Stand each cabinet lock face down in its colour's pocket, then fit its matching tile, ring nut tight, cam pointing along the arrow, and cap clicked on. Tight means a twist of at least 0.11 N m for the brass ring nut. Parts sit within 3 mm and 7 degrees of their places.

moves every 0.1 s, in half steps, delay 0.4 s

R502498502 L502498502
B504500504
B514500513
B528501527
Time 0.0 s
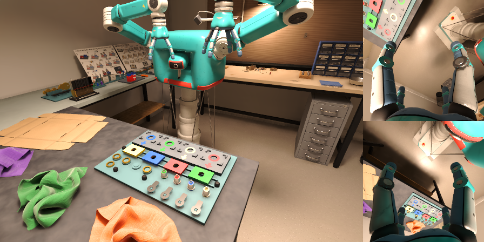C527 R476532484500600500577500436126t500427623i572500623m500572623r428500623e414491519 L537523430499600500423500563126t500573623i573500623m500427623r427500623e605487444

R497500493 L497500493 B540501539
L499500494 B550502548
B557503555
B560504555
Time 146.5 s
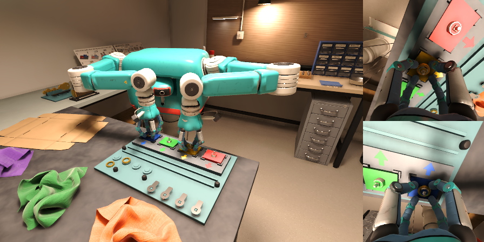C527 R468594409500600501454499589034t500476623i523500623m500523623r477500623e401544437 L508593385500600497572498430033t500523623i523500623m500477623r477500623e579538397

L502498500t500494500i495500500m500505500r505500500
Lt500499500i499500500m500501500r505500500
Lr503500500
Lt500493497i490500496m500510496r508500496
Lt500492496i489500495
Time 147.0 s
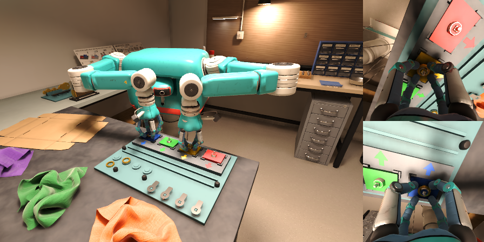C527 R468594409500600501454499589034t500476623i523500623m500523623r477500623e401544437 L508594385501600498572498430024t500518624i519500623m500480623r480500623e578539396

Lr508500496
Li492500496r506500497
L502500500t500497499i492500497m500507497r507500497
L502498500500496498500t500496498i491500496m500509496r508500496
L502496500500476498500t500495498i490500495m500510495r510500496
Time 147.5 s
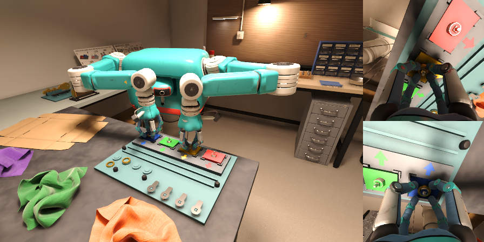C527 R468594409500600501454499589034t500476623i523500623m500523623r477500623e401544437 L508593385501600498572498430016t500514622i515500622m500484622r485500622e578539396

L500498502500460500500t500494497i488500494m500511494r511500495
L500498502500470500500t500493496i487500493m500513493r512500494
L502498502500488500500t500492496i486500493m500514493r513500493
Lt500491495i485500492m500515492r515500492
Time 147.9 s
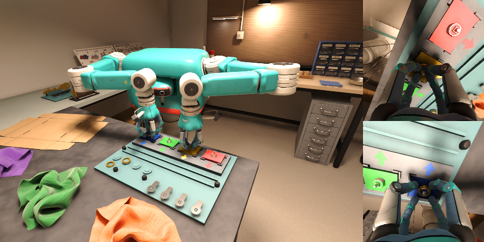C527 R468594409500600501454499589034t500476623i523500623m500523623r477500623e401544437 L508593385501600498574498433014t500512622i515500622m500484622r485500622e578538396

Li483500491m500516491r516500491
Lt500490494i482500490m500518490r517500490
Lt500489494i481500489m500519489r518500490
Lt500488493i480500488m500520488r519500489
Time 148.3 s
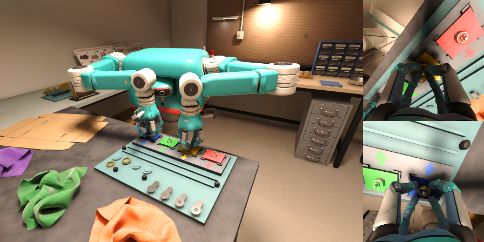C527 R468594409500600501454499589034t500476623i523500623m500523623r477500623e401544437 L508593385501600498585498447014t500512622i515500622m500484622r485500622e578538396

hold
Lt500486492i478500486m500522487r522500487
L500504502t500486491i477500485m500523485r523500486
L500508502t500485491i476500484m500524485r524500485
L500510502t500484490i475500483m500525484r525500484
L500512500t500483489i474500482m500526482r526500483
L500514500i473500481m500527482r527500482
L500514500500504500500t500482488i472500480m500528481r528500481
R500498500 L500514500500520500500
L502514500502540500500
L502514500502564500500
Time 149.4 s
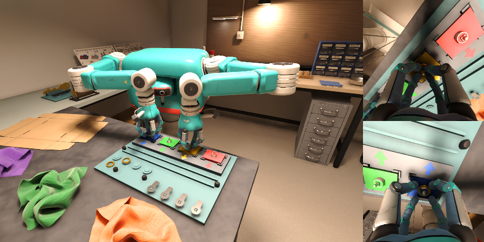C527 R468594409500600501454499589034t500476623i523500623m500523623r477500623e401544437 L508593385501600498585498447014t500512622i515500622m500484622r485500622e578539396

L502514502500584500500
L502514502500592500500
L502514502502594498500
L502514502502594498500
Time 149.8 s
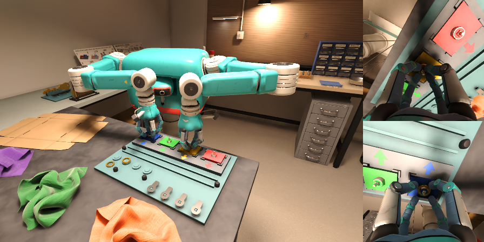C527 R467594409500600501454499589034t500476623i523500623m500523623r477500623e401544437 L508593385501600497576498435014t500512622i515500622m500484622r485500622e578539396

L502514502500594500500
L502514502500594500500
L502512502500594500500
L502514502502594498500
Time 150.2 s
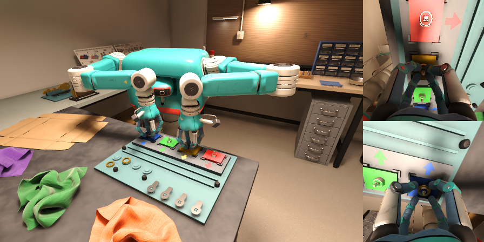C527 R467594409500600501454499589034t500476623i523500623m500523623r477500623e401544437 L508593385501600497520497402014t500512622i515500622m500484622r485500622e578540396

L502514502500594498500
L502514502500596500500
L504514503502596500500
L504514501502594498500
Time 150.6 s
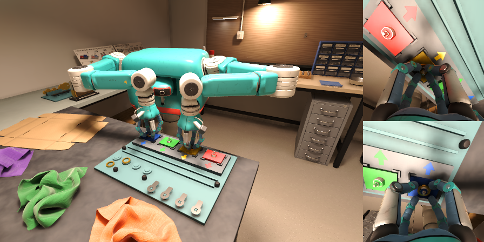C527 R467594409500600501454499589034t500476623i523500623m500523623r477500623e401544437 L508593385501600497453498412014t500512622i515500622m500484622r485500622e578541396

L502514500500594498500
L504514501500592500500
L504516501500588500500
L504514501500582500500
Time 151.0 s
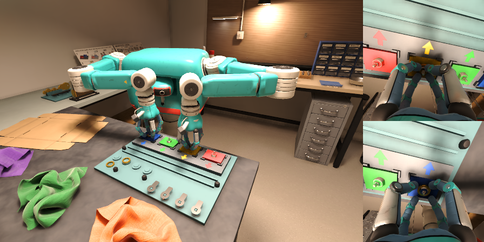C527 R467594409500600501454499589034t500476623i523500623m500523623r477500623e401544437 L508593385500600498407500464014t500512622i515500622m500484622r485500622e578541396

L504514501500576498500
L504514501500566498500
L502514500500558500500
L504516501500554500500
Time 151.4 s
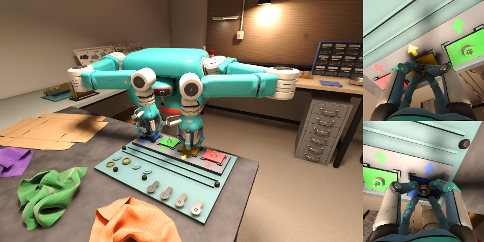C527 R467594409500600501454499589034t500476623i523500623m500523623r477500623e401544437 L507593385501600498405501531014t500512622i515500622m500484622r485500622e578542396

L504514501500552500500
L502514500500552498500
L502516500500552498500
L502514500500552500500
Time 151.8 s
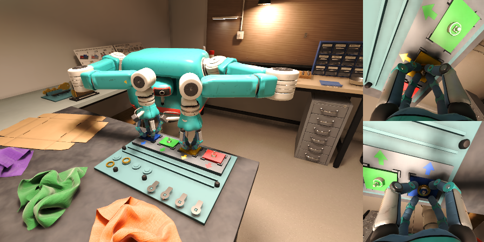C527 R467594409500600501454499589034t500476623i523500623m500523623r477500623e401544437 L507593385501600497431502573014t500512622i515500622m500484622r485500622e578543396

L504514501502554500500
L502516500502548500500
L502514500500536500500
L500498500500494500500
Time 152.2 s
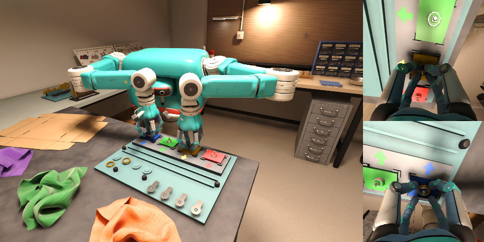C527 R467594409500600501454499589034t500476623i523500623m500523623r477500623e401544437 L507593385501600497463503593014t500512621i515500622m500484622r485500622e578543396

hold
hold
hold
hold
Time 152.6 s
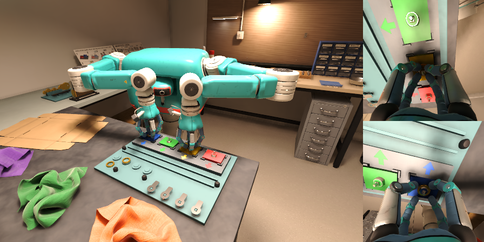C527 R467594410500600501454499589034t500476623i523500623m500523623r477500623e401544437 L508594385501600498494503600014t500512621i515500622m500484622r485500622e578543396

R500500502t500504500i497500500m500495500r504500500 Lr528500481
R500502502498500502500t500505500i496500500r505500500 L502498500t500488492i480500487m500521487r520500487
R500502502t500505500i496500500m500494500r505500500 L502496500t500501498i495500496m500505496r505500496
Rt500505500i496500500m500494500r505500500 L502492500t500510502i507500501m500494501r494500501
Rt500505500i496500500m500494500r505500500 L502482500t500512502i509500501m500492501r492500501
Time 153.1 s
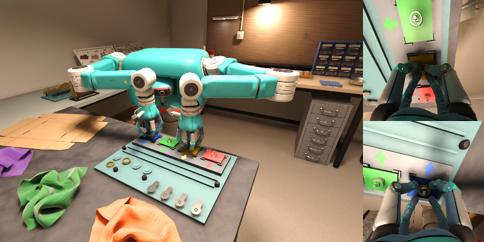C527 R467594409500600501454499589034t500476623i523500623m500523623r477500623e401544437 L507593385501600498487502599014t500512622i515500622m500485622r485500622e578543396

Rt500500499i495500500m500499499r505500500 L500472502i511500502m500490502r491500502
Rt500502499i498500499m500496498r503500499 L496472501500494500500t500504501i506500501m500494501r495500501
Rt500507496i492500496m500488494r509500495 L492476500500484500500i502500500m500498500
Rm500489495 L482486499500466500500
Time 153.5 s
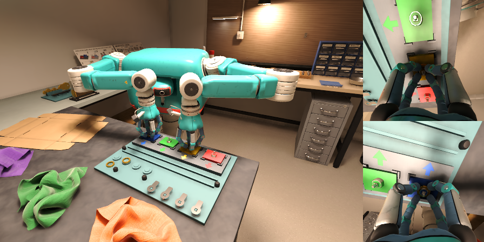C527 R467595409500600500454500589024t500482623i519500623m500519624r481500623e401544437 L508593385501600498486502599016t500514621i515500621m500485622r484500621e578543396

Rt500506498m500490496 L470494496500444500500
R500500500t500503499i494500497m500492497r506500497 L456498494500418500500
R500498500500496500500t500504499i492500497m500491496r508500497 L447498492500400500500
R500498500500478500500t500505498i491500496m500490495r509500496 L445498491502394500500
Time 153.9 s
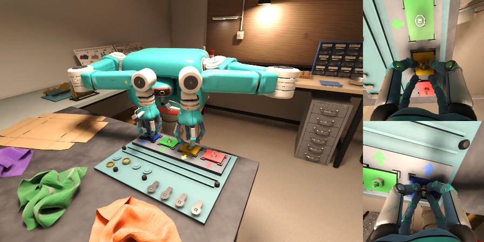C527 R467595409500600500454500589021t500483623i518500623m500517623r483500624e401544437 L507588385501600498481502598034t500524623i524500623m500476623r477500623e577541396

R500498500500462500500t500506497i490500495m500488494r510500495 L445498491502392500500
R500498500500472500500t500507496i489500494m500487493r512500494 L445500491500392500500
Rt500508496i487500494m500486493r513500493 L443498491500392500500
Ri486500493m500485492r514500493 L442498493500390500500
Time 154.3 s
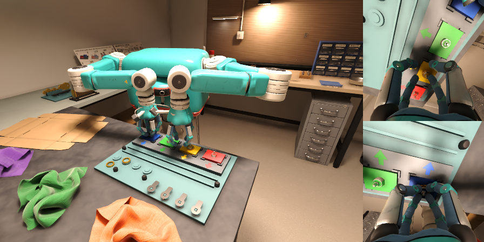C527 R467594409500600500453500588015t500486622i516500622m500514622r486500622e401544437 L498587383501600498430502572033t500523623i524500623m500477623r477500623e568542392

Rt500509495i485500492m500483491r515500492 L442498493500390500500
Rt500510495i484500491m500482490r517500491 L445498491500392500500
Rt500511494i483500490m500481489r518500490 L445498491500392500500
Rt500512493i481500489m500480488r519500489 L440498494500392500500
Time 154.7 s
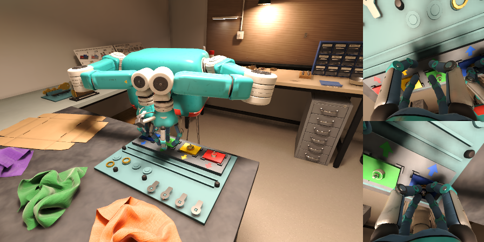C527 R467594409500600501438499578015t500487622i516500622m500514622r486500622e401544437 L485587381501600498400501499033t500523623i524500623m500477623r477500623e556543388

Rm500479487r520500488 L434494495500392498500
Ri489500493 L428494492501390496500
Ri493500496m500487492r526500485 L420496491503390493500
Rt500507497i492500496r523500486 L435500500503402484500
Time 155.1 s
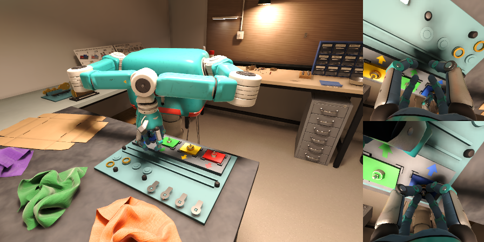C527 R467594409501600500439501579014t500487622i516500622m500514622r486500622e399545437 L474588378500600498433499426033t500523623i524500623m500477623r477500623e544543387

Rt500504499i495500498m500492496r516500491 L440508507502416488500
Rt500502500i498500500m500495498r504500499 L463520501499436485500
Rt500498501i503500502m500501501r497500502 L482532497498458491500
R502506502503494507500t500498501i504500502m500501501r497500502 L491526496498476498500
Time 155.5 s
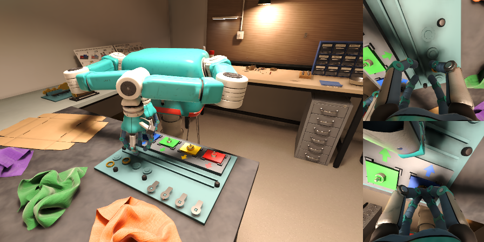C527 R466593409508600499446505584000t500494618i505500616m500504617r488500621e395546438 L463588374496600498506498400033t500523623i524500623m500477623r477500623e535544387

L496514499500488500500
R502506502 L500504500500494500500
Rt500502499i499500500m500498499r502499499
Rt500504498i497500499m500496498r503499499
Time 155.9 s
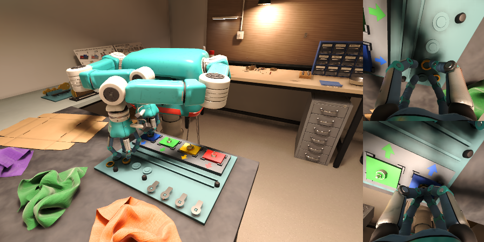C527 R467593409502600499439501579000t500494619i506500618m500506619r494500618e400544437 L453593374501600498551498414033t500523623i524500623m500477623r477500623e523545389

Ri495500498m500495498r504499499
Rt500505497m500494497r504499498
Rt500506497i495500498m501492497r505498498 L502498502
Rt500507496i494500497m501491495r506498497
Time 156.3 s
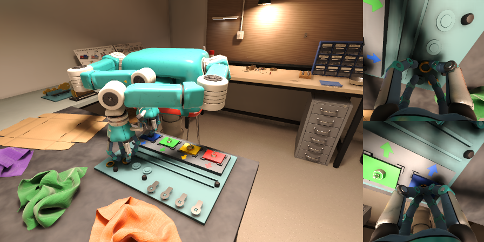C527 R467594409500600500438500578003t500491620i509500619m500508620r492500620e400544437 L453595374500600498557498418033t500523623i524500623m500477623r477500623e523546389

Rt500508495i493500496m501490494r507498496
Rt500507496i494500497m501492496r506499497
R500498502t500502499i498500499m500497499r502500499
Rt500499500i501500500m500501500r499500500
Rt500497500i503500500m500502500r498500500
R500500502t500496500i504500500m500504500r496500500
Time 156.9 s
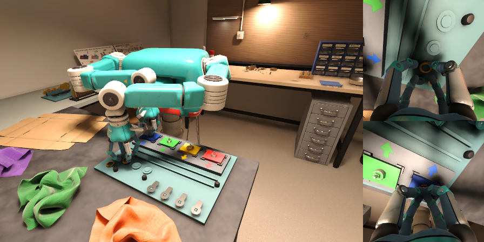C527 R467594409500600500437500578002t500492620i507500619m500507620r493500620e401544437 L453595374500600498557498418033t500523623i524500623m500477623r477500623e523546389

Rt500495500i505500500m500505500r495500500
R500502502t500499503i503500504m500507504r493500504
R502502502t500499503i503500504m500507504r493500504
R502504502m500507504r492500504
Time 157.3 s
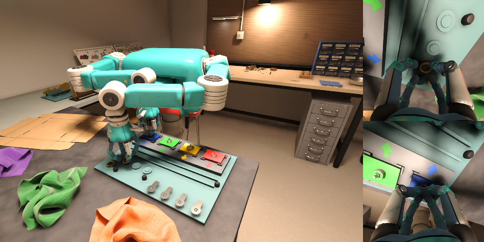C527 R467594409500600500437500578005t500490620i509500619m500508620r491500620e400544437 L453595374500600498556498418033t500523623i524500623m500477623r477500623e523546389

Rt500503501i497500501m500506502
hold
Rt500504501i496500501
Rt500504501i501500501
